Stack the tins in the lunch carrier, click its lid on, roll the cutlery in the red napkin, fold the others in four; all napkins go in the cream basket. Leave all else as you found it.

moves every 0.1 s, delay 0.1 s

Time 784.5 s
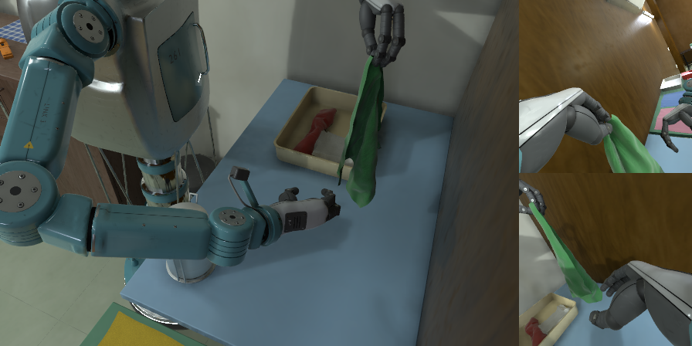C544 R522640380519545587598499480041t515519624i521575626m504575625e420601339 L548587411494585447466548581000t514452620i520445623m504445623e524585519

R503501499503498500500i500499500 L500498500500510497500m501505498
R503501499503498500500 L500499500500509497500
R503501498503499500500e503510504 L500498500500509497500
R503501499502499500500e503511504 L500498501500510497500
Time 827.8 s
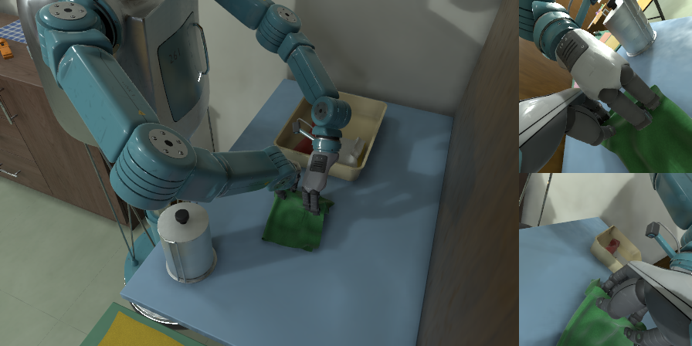C544 R513680417501600504544496590000t517543622i522558624m504558624e462593350 L530680409510599493535503594000t516459623i521444625m504444624e510611496

R503477505501501499500 L503477506501499501500
R503476505502501499500 L503477506e511485510
R503476505 L504476506e511484509
R503477505501501500500 L503476506501500501500
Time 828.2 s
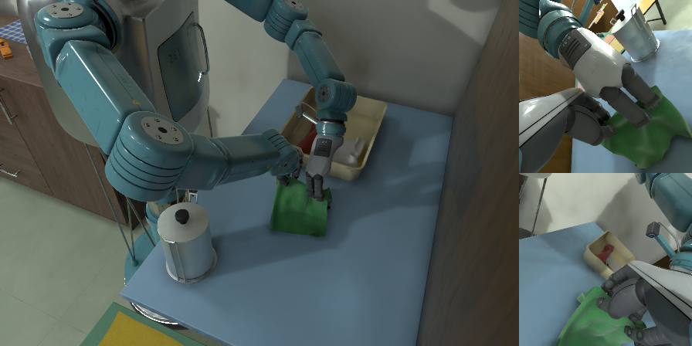C544 R514670419503600506545493589000t517543622i522558624m504558624e461588349 L532670411510599494534502594000t516459623i521444625m504444624e515606501

R503476506501501500500 L504476506
R503477505502501499500 L504477506501499501500
R503479504 L503479505
R502482504 L502482504
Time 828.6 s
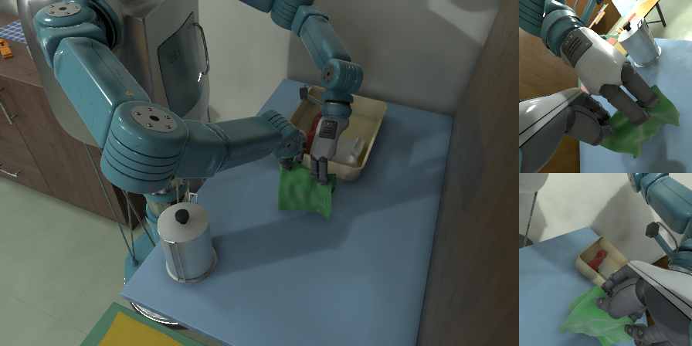C544 R516658422504600508547491588000t517543622i522558624m504558624e461583348 L533658414508600496533501594000t516459623i521444625m504444624e519599505

R502487503501500500500 L502487503
R501492502 L501492502501500501500
L501496501
hold
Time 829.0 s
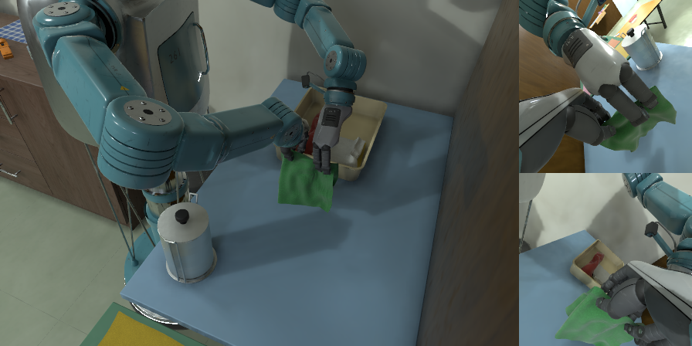C544 R516654423504600509547490588000t517543622i522558624m504558624e460581347 L534654415508600496533501594000t516459623i521444625m504444624e520597506

R500500500
hold
R500500500500501500500
hold
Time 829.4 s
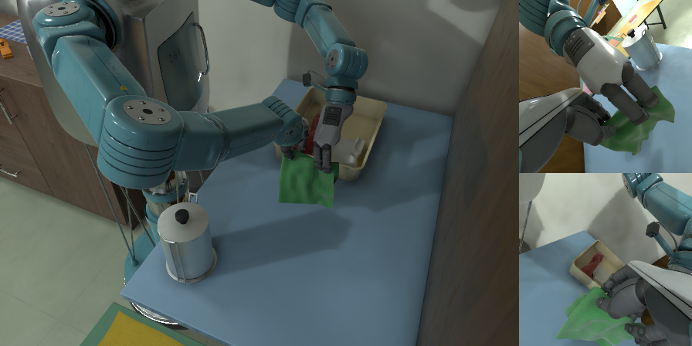C544 R516653423504600509547490588000t517543622i522558624m504558624e460581347 L534653415508600497533501594000t516459623i521444625m504444624e520597506

hold
hold
hold
hold
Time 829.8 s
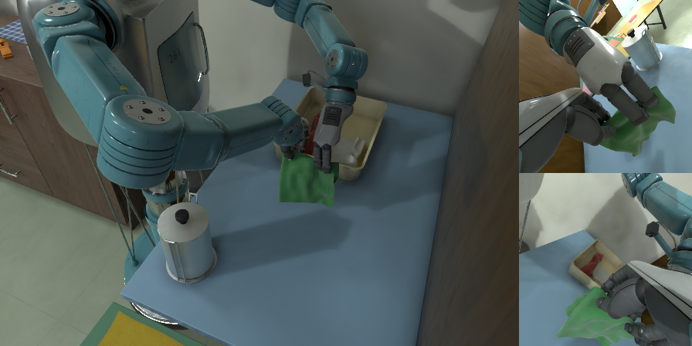C544 R516653423504600509548490587000t517543622i522558624m504558624e460581347 L534653415508600497533501594000t516459623i521444625m504444624e520597506

hold
hold
hold
hold
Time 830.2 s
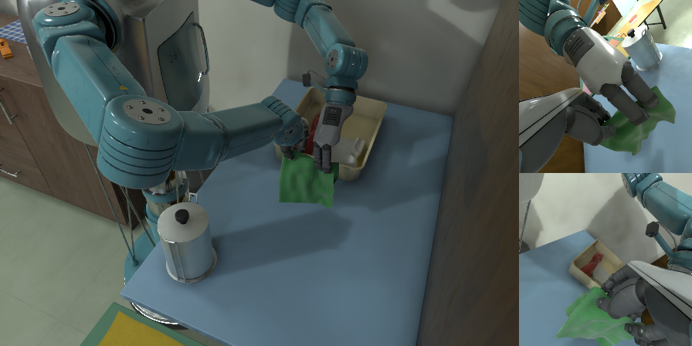C544 R516653423504600509547490587000t517543622i522558624m504558624e460581347 L534653415508600497533501594000t516459623i521444625m504444624e520597506

hold
hold
hold
hold
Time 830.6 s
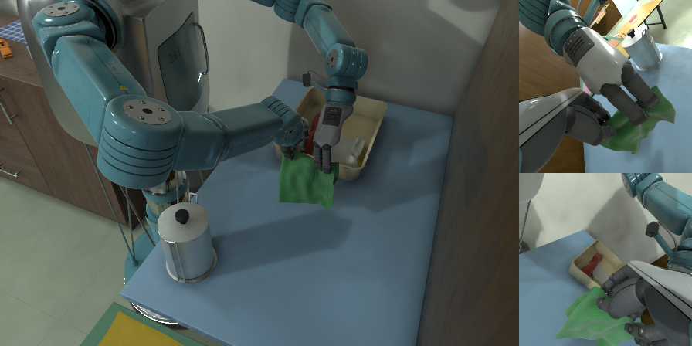C544 R516653423504600509547490587000t517543622i522558624m504558624e460581347 L534653415508600497533501594000t516459623i521444625m504444624e520597506

hold
hold
hold
hold
R502499502 L501499502
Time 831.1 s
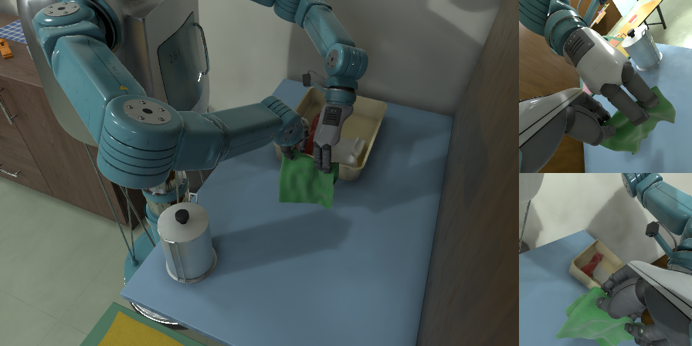C544 R516653423504600509547490587000t517543622i522558624m504558624e460581347 L534653415508600497533501594000t516459623i521444625m504444624e520597506

R503497505e505496503 L503497505
R506494510501500499500e508494505 L506495510
R508492515502501499500 L509493515501499500500
R511490518502501499500 L511490518
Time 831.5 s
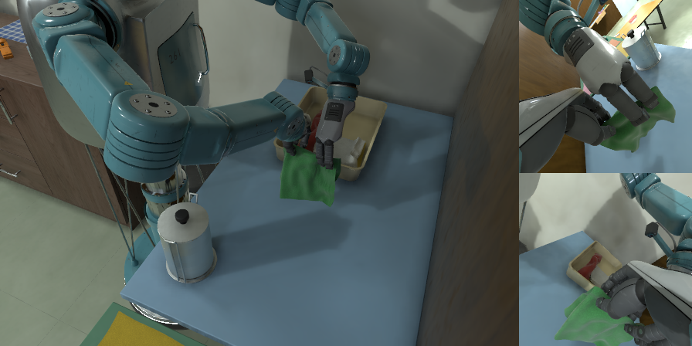C544 R518651427505599510548489587000t517543622i522558624m504558624e464579349 L536651419508600497533500595000t516459623i521444625m504444624e521596510

R512489520502501498500 L513489521502500501500e505490515
R513489522502501498500 L513489521502500501500
R513489522502501498500 L513489521502499501500
R513489522502502499500 L513489522
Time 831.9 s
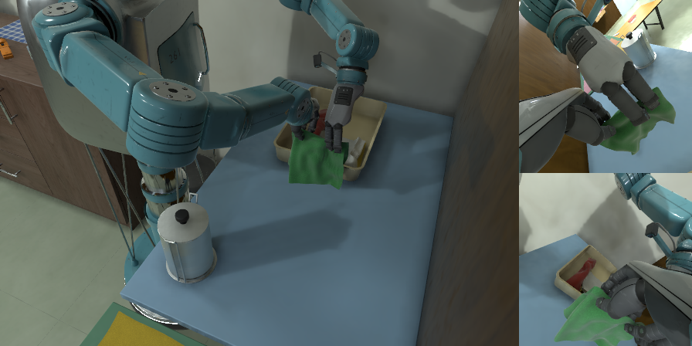C544 R523647435507599513549485586000t517543622i522558624m504558624e468578353 L541647427507600499532499595000t516459623i521444625m504444624e522593514

R513490522502502499500 L513490523502499500500
R514492524502501498500 L513492524502500500500
R514495526502501498500e517498519 L514495526502500500500
R514497527502501498500e518499522 L515498528502500500500
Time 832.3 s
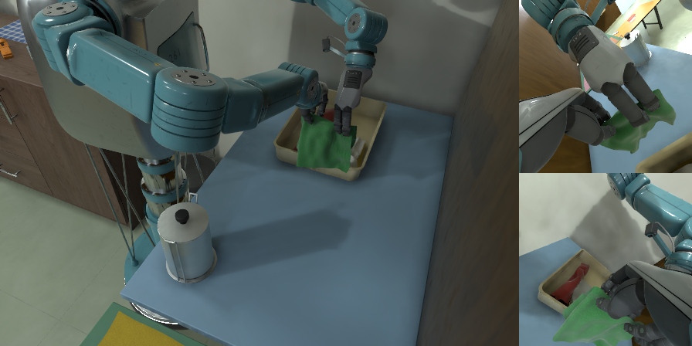C544 R529643445509598515550482585000t517543622i522558624m504558624e475577359 L547643437507600502531496595000t516459623i521444625m504444624e524591522

R515499529503501498500e517503522 L515499529502500500500
R514500529 L515500529502500500500
R514500529502501499500 L515500529502500499500
R515500530503501498500 L515500530502500499500e499495518
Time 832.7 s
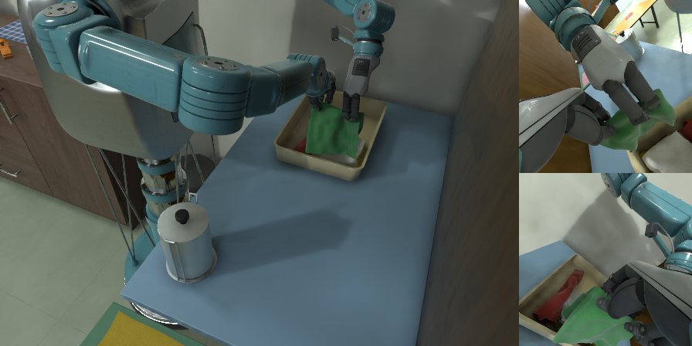C544 R536643459511598519551478583000t517543622i522558624m504558625e484578371 L554643451507600505531493595000t516459623i521444625m504444624e524590531

R515500530 L514501530502500499500
R515500529502500498500 L515500530502499500500
R515500529503501498500 L515500529502499500500
R515500529503501498500 L515500529502500499500
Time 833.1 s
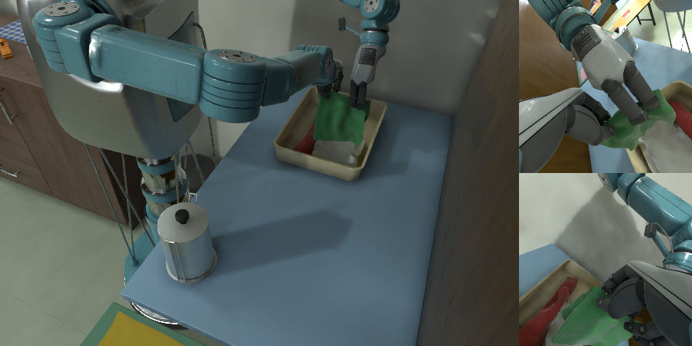C544 R543643472514597522551474582000t517543622i522558624m504558625e489582382 L560643464508599507530491595000t516459623i521444625m504444624e523589538

R514501528502501498500 L514501529502500499500
R513502527502501498500e508505527 L513502527502500499500
R512503525502502498500 L512503525502500500500
R511504522503502498500 L511505522502500500500
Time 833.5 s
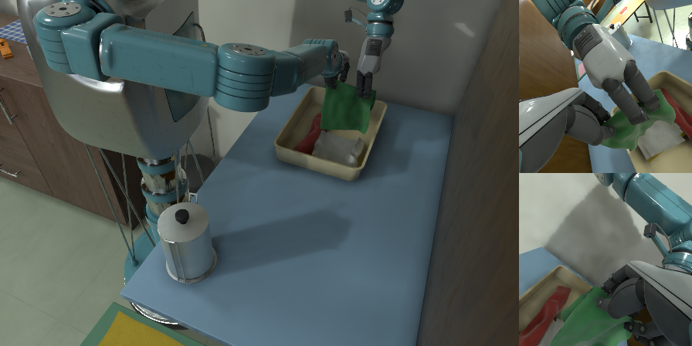C544 R548643483516596524552471581000t517543622i522558624m504558625e492584391 L565643475509599509531488594000t516459623i521444625m504444624e523589542

R510506520503502498500 L510506520502500499500e499497506
R509507519502502498500e501515519 L509507519502500499500
R509507519502502498500e499519519 L509506519
R509507518502502498500e498521519 L509507519502500500500
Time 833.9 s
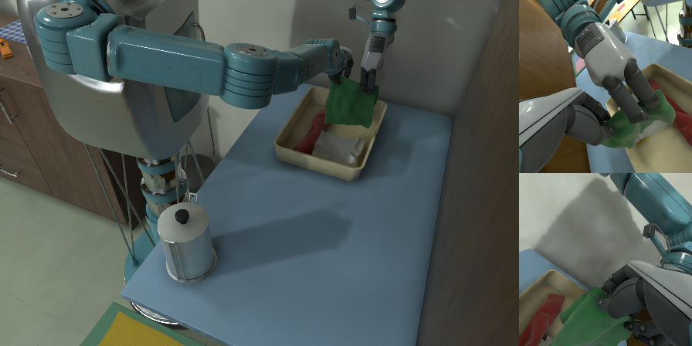C544 R552646493519594528553466578000t517543622i522558625m504558625e493591402 L570646485510599512530486594000t516459623i521444625m504444624e522589545

R509507518502502498500e497521519 L509507518502500499500
R508506517502502499500e496520519 L508507516
R507505514502502499500e496517517 L507505515501500500500
R505504510e497510513 L505503511
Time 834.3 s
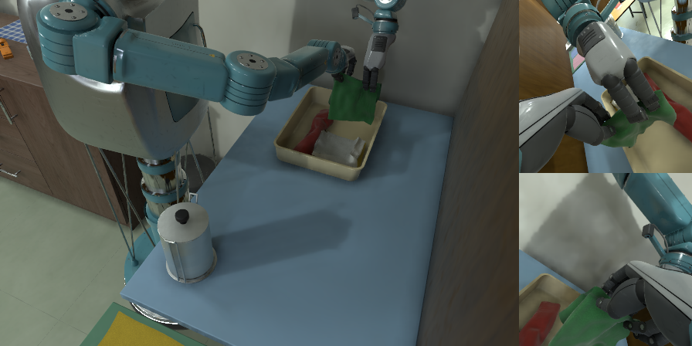C544 R555648499521593529555464575000t517543622i522558624m504558625e492597409 L573649491510599514530484594000t516459623i521444625m504444624e522589546

R503503506501501499500 L503503506
R502501503
L500500500501500499500
hold
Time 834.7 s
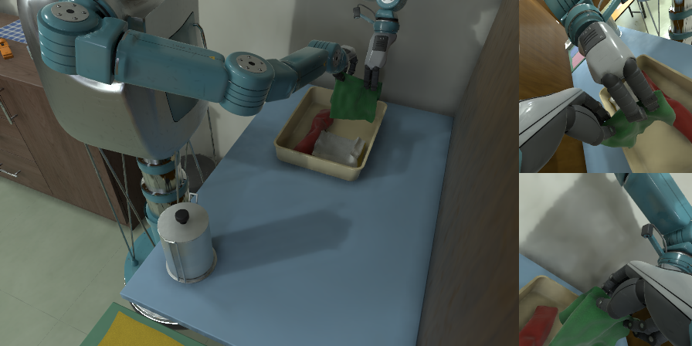C544 R557650502522593530555462574000t516543622i522558625m504558625e491600412 L574650494510598514530483594000t516459623i521444625m504444624e521590546

L500500500500500500500
hold
L500500500
hold
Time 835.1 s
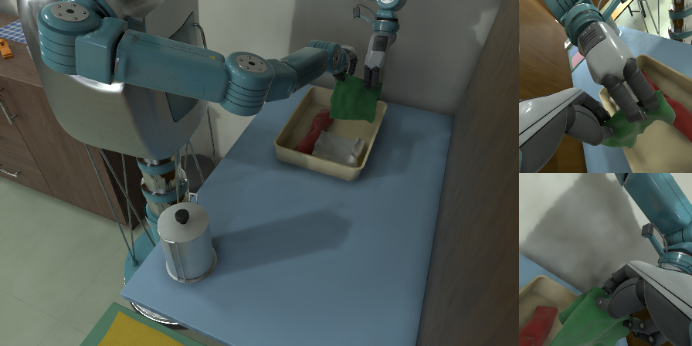C544 R557650502522593530555462574000t516543622i522558625m504558625e491600413 L574650494510598515530483594000t516459623i521444625m504444624e521590546

hold
hold
hold
hold
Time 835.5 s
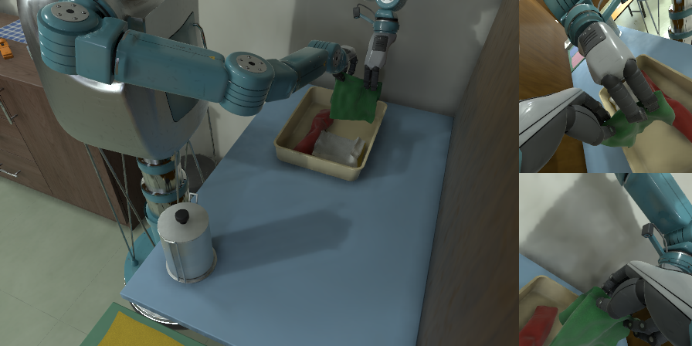C544 R557650502522593530555462574000t516543622i522558625m504558625e491600412 L574650494510598515530483594000t516459623i521444625m504444624e521590546

hold
R500501499 L500502500
R499503499e498506499 L500504499
R499507498e497510499 L499507497
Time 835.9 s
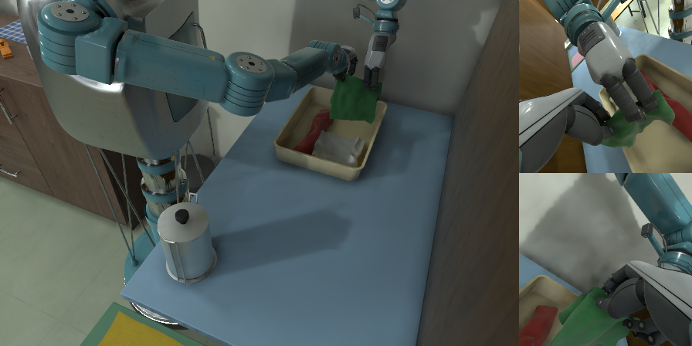C544 R557650502522593530555462574000t516543622i522558625m504558625e491600412 L574650494510598515530483594000t516459623i521444625m504444624e521590546

R498510496e496511498 L498510496
R498512494 L498513495
R497513494500499500500 L498515494
R497513493 L497515493
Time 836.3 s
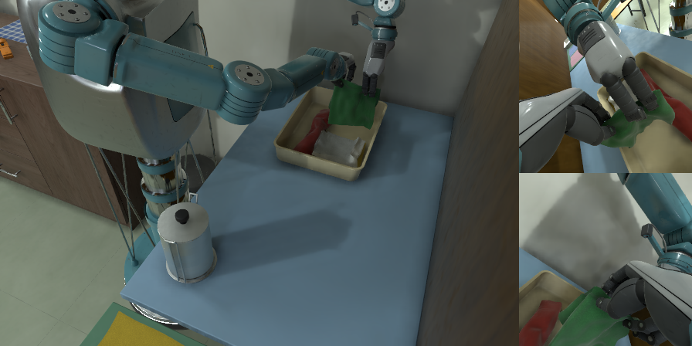C544 R556654500522593530555462574000t516543622i522558625m504558625e489605411 L574655492510598515530483594000t516459623i521444625m504444624e521592545

R496513492 L497513492
R495511489 L495511489
R494509487 L494510487
R493508486 L493508486
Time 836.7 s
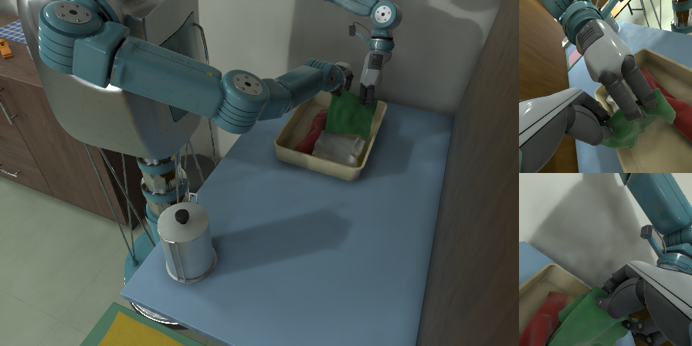C544 R554660495522593530555462575000t517543622i522558624m504558625e488608407 L571661487510598515530483594000t516459623i521444625m504444624e521595542

R493508486 L493508486500499500500
R494508486 L494508485
R493508486 L493508485
R493508486 L494508486
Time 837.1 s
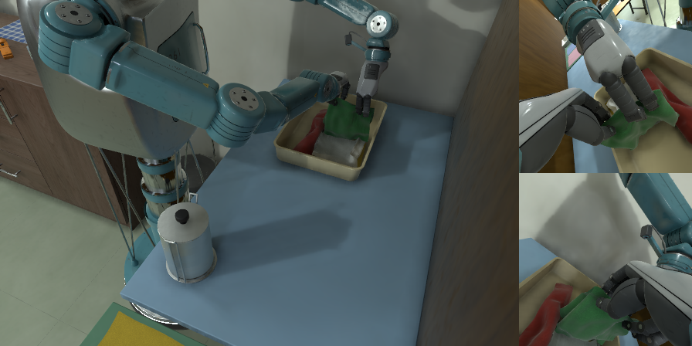C544 R551663490522593530555462575000t517543622i522558624m504558625e486610402 L569664482510598515530483594000t516459623i521444625m504444624e521597540

R494509486 L494509486499500500500
R494510486 L494510486
R494511486 L494510487499500501500
R494511487 L494509487499500501500
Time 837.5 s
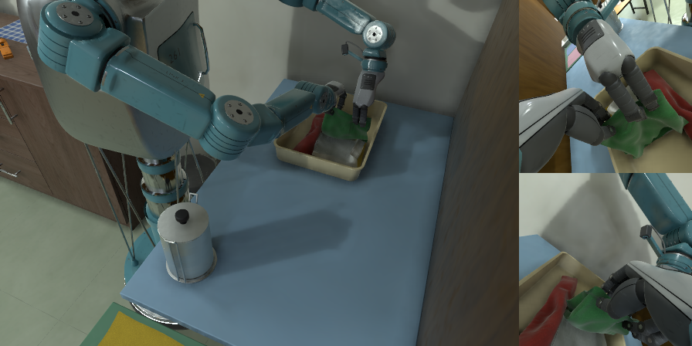C544 R548667483522593530555462575000t517543622i522558624m504558625e483614394 L566668475510599514530484594000t516459623i521444625m504444624e521600536

R494510487 L494509487498501500500
R494510487 L494510488
R494511487 L495510488499500500500
R495510489 L495509488499500501500e499503492
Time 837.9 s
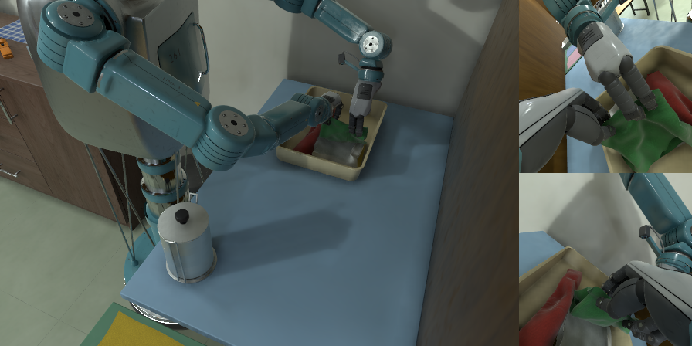C544 R546671478522593530555462575000t517543622i522558624m504558625e481615391 L564672470510599512530486594000t516459623i521444625m504444624e521602534

R496510490 L495509490498500501500e500503493
R496510491 L496509491
R495510491 L496509492498500500500
R495509491 L496509492498500500500
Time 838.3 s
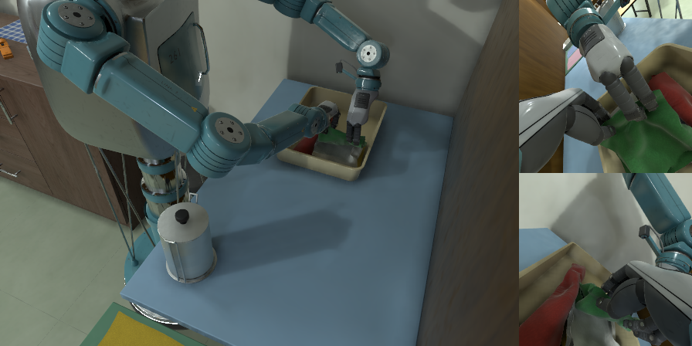C544 R544676473522593530555462575000t516543622i522558624m504558625e479617387 L562676465509599509530488595000t516459623i521444625m504444624e520605530

R496509492 L496509492498500501500
R497509492 L497509492498500501500
R497510492 L497509493
R497509493 L497508493499500500500
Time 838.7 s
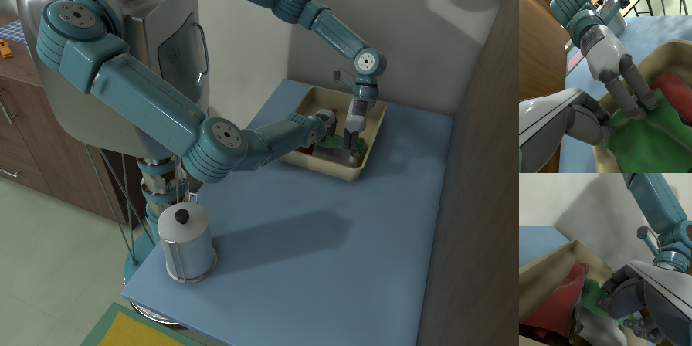C544 R542680470522593530555462575000t516543622i522558624m504558625e477617385 L560680462507599507531491595000t516459623i521444625m504444624e519607527

R497508494 L498507494499500500500
R498507495 L498507495
R499505496 L498506496499500500500
R499504498 L499504498
